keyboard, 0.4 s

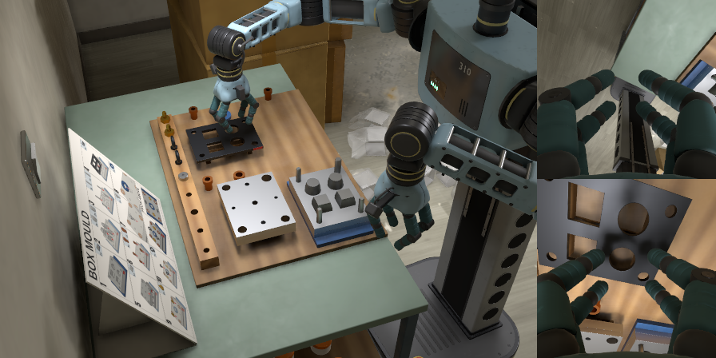R -117 934 1221, 2 100 0, 84 -1 55, 40, tips 18 -28 131, 19 28 131, -19 28 131, -19 -28 131. L 193 791 707, 1 100 0, -71 0 70, 22, tips 19 19 131, 19 -19 131, -19 -19 131, -19 18 131. Base. Camera 1037, -2 68 73, 100 4 0

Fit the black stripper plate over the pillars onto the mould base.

R> a20 f12 w2 e8
